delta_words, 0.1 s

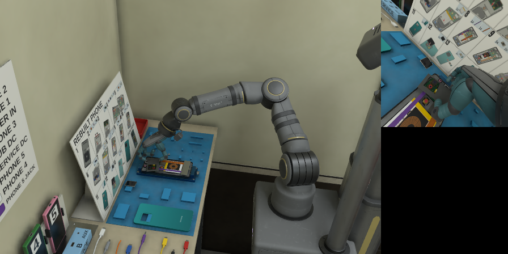R -108 887 1065, 5 98 -19, -100 5 1, 31, tips 13 9 91, 13 69 92, 6 37 62. Base. Camera 928, 2 57 82, 100 -3 0

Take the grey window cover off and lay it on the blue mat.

R down 2 near 1 tipnear 1 ccw 2 open 1t499500500i500500500m500500500 B500500500
